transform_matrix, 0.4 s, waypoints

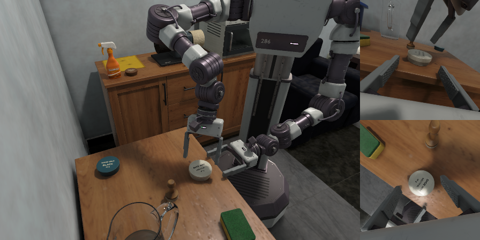R 564 -185 78, 36 2 -93, 5 -100 0, 97. L 514 -134 18, 71 -71 0, -71 -71 0, 98. Camera 1116 -49 642, -76 -29 -58, -35 94 -1
right matrix: 0.930 0.048 0.363 0.564 0.044 -0.999 0.018 -0.185 0.364 -0.001 -0.932 0.078; gripper: 0.097
left matrix: 0.001 -0.706 0.708 0.514 -0.001 -0.708 -0.706 -0.134 1.000 0.000 -0.002 0.018; gripper: 0.098

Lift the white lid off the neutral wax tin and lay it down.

right matrix: 0.930 0.048 0.363 0.572 0.044 -0.999 0.018 -0.184 0.364 0.000 -0.932 0.048
left matrix: 0.001 -0.706 0.709 0.514 -0.001 -0.709 -0.706 -0.134 1.000 0.000 -0.002 0.018; gripper: 0.097
